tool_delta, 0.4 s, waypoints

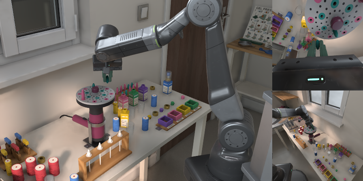R -106 554 1175, -5 91 41, -99 0 -13, 11. Base. Camera 831, 1 46 89, 100 -2 0

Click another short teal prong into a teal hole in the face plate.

R575538466500501500489 B500500500
